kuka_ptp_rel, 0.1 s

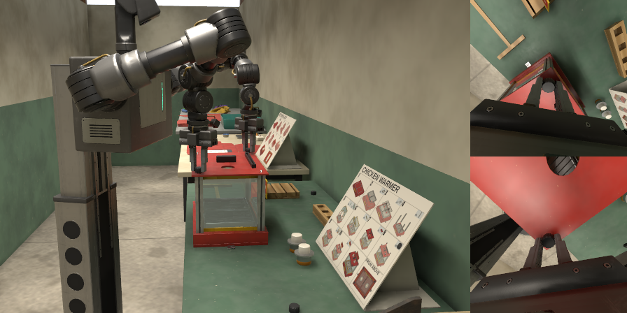R joints 114 -9 -104 134 -61 5 -27, 281 -8 260, 0 0 -100, 98 -20 0, 24. L joints 123 55 -129 135 -69 5 44, 379 358 260, 0 0 -100, 86 -51 0, 25. Torso joints 768. Base. Camera 657 -1300 566, -19 96 -20, 98 20 0

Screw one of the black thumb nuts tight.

R: PTP_REL {A1 -0.15, A2 0.04, A3 0.05, A4 -0.13, A5 -0.13, A6 0.07, A7 10.47}
R: GRIP(1.5)
L: PTP_REL {A1 -0.58, A2 0.15, A3 0.66, A4 -0.12, A5 -0.42, A6 -0.08, A7 -11.57}
L: GRIP(0.0)
